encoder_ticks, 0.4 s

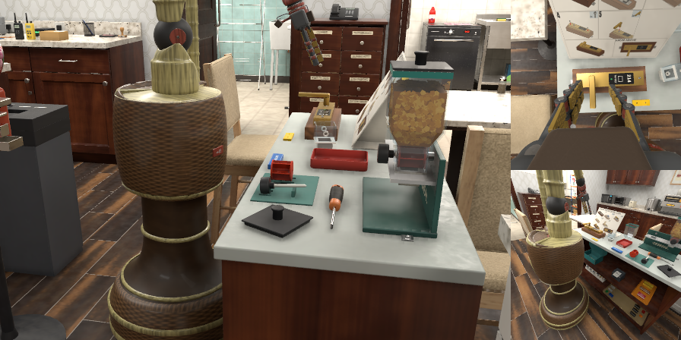R joints -52 -3 19 118 -27 28 56, 391 364 1005, 37 13 -92, 31 -95 0, 55. Torso joints 166. Base. Camera 1135 -1404 1241, -46 82 -33, 87 49 0
1458,2015,2268,3395,1742,2368,2681,55,166,0,0,2048

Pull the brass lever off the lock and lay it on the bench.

1458,2012,2265,3394,1746,2373,2676,55,135,0,0,2048
